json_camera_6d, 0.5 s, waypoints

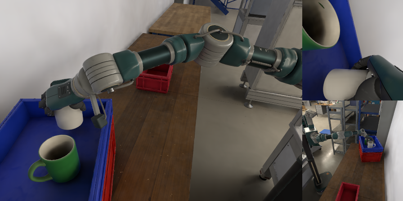R -249 27 559, -24 32 92, -95 10 -28, 70, tips 16 5 126, 21 90 126, 4 90 125, -13 88 122, -28 90 109. Camera 1558, 6 -80 -60
{"arm": {"position": [-0.249, 0.027, 0.559], "rotation": [0.186, 0.942, -0.279, -0.953, 0.105, -0.283], "gripper": 0.070, "thumb": [0.016, 0.005, 0.126], "index": [0.021, 0.090, 0.126], "middle": [0.004, 0.090, 0.125], "ring": [-0.013, 0.088, 0.122], "little": [-0.028, 0.090, 0.109]}}

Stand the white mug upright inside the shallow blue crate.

{"arm": {"position": [-0.249, 0.036, 0.566], "rotation": [0.185, 0.942, -0.279, -0.954, 0.104, -0.282], "gripper": 0.055, "thumb": [0.015, 0.045, 0.122], "index": [0.020, 0.066, 0.124], "middle": [0.005, 0.079, 0.124], "ring": [-0.013, 0.085, 0.122], "little": [-0.026, 0.089, 0.109]}}
